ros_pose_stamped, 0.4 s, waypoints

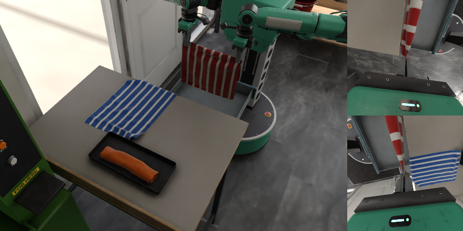R 524 -126 1099, 8 1 -100, 99 10 8, 3. L 492 127 1101, 8 1 -100, -99 -11 -8, 3. Base. Camera 1532 536 1941, -54 -39 -75, -59 81 0
right_pose: {position: {x: 0.5237, y: -0.1262, z: 1.0986}, orientation: {x: 0.669, y: 0.743, z: 0.028, w: 0.027}}
right_gripper: {position: 0.0026}
left_pose: {position: {x: 0.4925, y: 0.1274, z: 1.1005}, orientation: {x: -0.743, y: 0.668, z: -0.026, w: 0.027}}
left_gripper: {position: 0.0026}
base: {forward: 0.0000, left: 0.0000, turn_left: 0.000}

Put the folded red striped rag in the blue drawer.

right_pose: {position: {x: 0.4095, y: -0.1580, z: 1.0208}, orientation: {x: 0.668, y: 0.743, z: -0.023, w: -0.018}}
right_gripper: {position: 0.0000}
left_pose: {position: {x: 0.3800, y: 0.0944, z: 1.0239}, orientation: {x: -0.743, y: 0.668, z: 0.022, w: -0.026}}
left_gripper: {position: 0.0000}
